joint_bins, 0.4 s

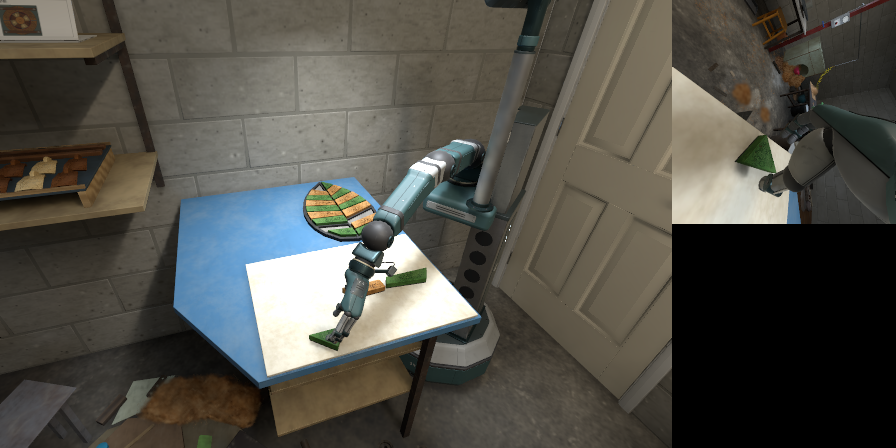R joints -91 73 33 26 -40, 61 837 64, 39 29 -88, -53 85 5, 66, tips 15 6 125, 21 87 125, 4 88 125. Torso joints 567. Base. Camera -258 1287 711, 49 -68 -54, -80 -60 2

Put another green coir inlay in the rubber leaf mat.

128 131 124 125 119 178 128 128 128 128 128 128 128 128 128 128 128 128 128
